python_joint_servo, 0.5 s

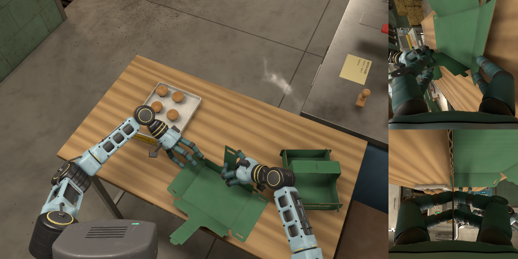R joints 49 32 -55 85 97 -57 -144, 537 0 88, 10 82 -57, -99 12 0, 0, tips 19 -6 107, 19 6 107, -19 6 107, -19 -6 107. L joints 39 36 -33 82 99 -85 -73, 503 118 90, -9 -81 -58, 7 58 -81, 81, tips 19 49 131, 19 -48 131, -19 -48 131, -19 49 131. Torso joints 738. Base. Camera 40 -180 1159, 46 27 -85, 46 -88 -3
right.servo_j([0.856, 0.553, -0.957, 1.478, 1.691, -0.990, -2.511])
right.gripper.move(0.000)
right.move_thumb(0.019, -0.006, 0.107)
right.move_index(0.019, 0.006, 0.107)
right.move_middle(-0.019, 0.006, 0.107)
right.move_ring(-0.019, -0.006, 0.107)
left.servo_j([0.675, 0.625, -0.569, 1.434, 1.733, -1.484, -1.270])
left.gripper.move(0.081)
left.move_thumb(0.019, 0.049, 0.131)
left.move_index(0.019, -0.048, 0.131)
left.move_middle(-0.019, -0.048, 0.131)
left.move_ring(-0.019, 0.049, 0.131)
torso.move(0.738)
base.move(0.000, 0.000, 0.000)

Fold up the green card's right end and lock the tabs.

right.servo_j([0.853, 0.548, -0.960, 1.475, 1.688, -0.985, -2.511])
right.move_thumb(0.019, 0.003, 0.100)
right.move_index(0.019, -0.009, 0.093)
right.move_middle(-0.019, -0.008, 0.094)
right.move_ring(-0.019, 0.009, 0.092)
left.servo_j([0.631, 0.676, -0.520, 1.479, 1.790, -1.491, -1.204])
left.gripper.move(0.103)
left.move_thumb(0.019, 0.059, 0.131)
left.move_index(0.019, -0.060, 0.131)
left.move_middle(-0.019, -0.060, 0.131)
left.move_ring(-0.019, 0.060, 0.131)
